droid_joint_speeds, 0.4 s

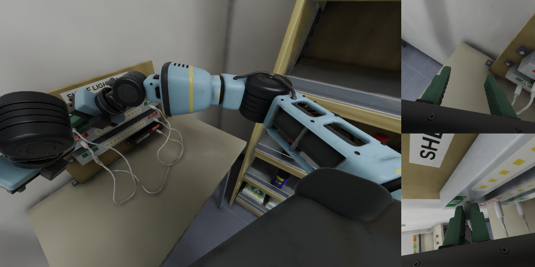R joints 118 16 -88 81 99 -31 -126, 611 123 249, 31 83 -47, 28 -55 -79, 11. L joints 150 24 -119 113 84 -97 -53, 505 202 220, 39 55 -74, 74 -66 -11, 52. Torso joints 410. Base. Camera 183 -40 502, 65 -34 -68, -47 -88 0

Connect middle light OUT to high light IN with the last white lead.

[0.00, 0.01, 0.00, 0.02, -0.02, 0.00, 0.02, 1.00, 0.00, 0.00, 0.00, 0.00, 0.00, 0.00, 0.00, 0.52, 0.000, -0.001, -0.001, -0.002]
